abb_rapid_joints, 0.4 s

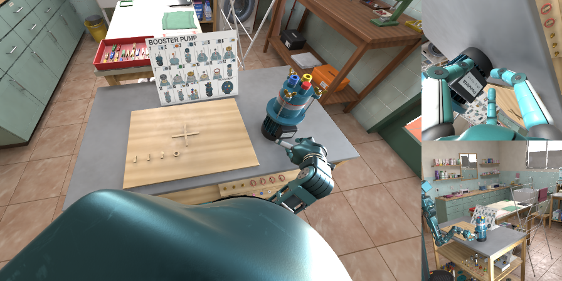R joints 21 9 129 25 -71 -159, 530 -34 62, 52 44 -73, -84 43 -34, 49, tips 0 -46 153, 5 3 151, -40 23 152. Torso joints 515. Base. Head 34 57. Camera 88 39 616, 45 31 -84, 56 -83 0
MoveAbsJ [21.3,9.0,128.5,25.1,-71.2,-158.6], vmax, fine, tool0;
g_MoveTo 49.1;
Set_thumb [0.0,-46.1,152.9];
Set_index [5.3,3.1,151.1];
Set_middle [-40.1,23.2,152.4];
Set_torso [514.8];
Set_base [0.0,0.0,0.0];
Set_head [34.4,57.2];

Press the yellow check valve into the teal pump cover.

MoveAbsJ [21.3,9.7,129.3,24.8,-72.6,-158.0], vmax, fine, tool0;
g_MoveTo 48.8;
Set_thumb [0.0,-46.3,152.9];
Set_index [5.1,2.7,150.9];
Set_middle [-40.4,23.0,152.1];
Set_torso [487.6];
